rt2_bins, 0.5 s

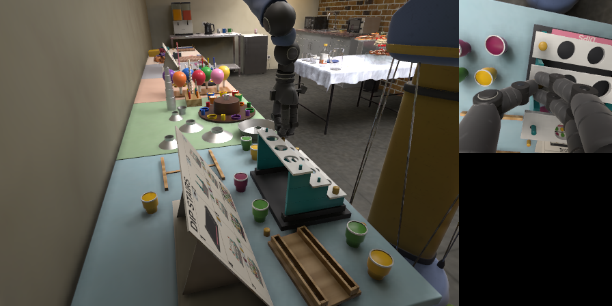R 498 -331 171, 0 2 -100, 37 93 1, 0, tips 0 -7 175, 15 7 177, -15 7 177. Base. Camera 1178 184 543, -57 -67 -47, -75 66 -3

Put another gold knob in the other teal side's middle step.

0 139 192 149 127 127 176 223 128 114 130 128 140 129 128 142 129 128 128 128
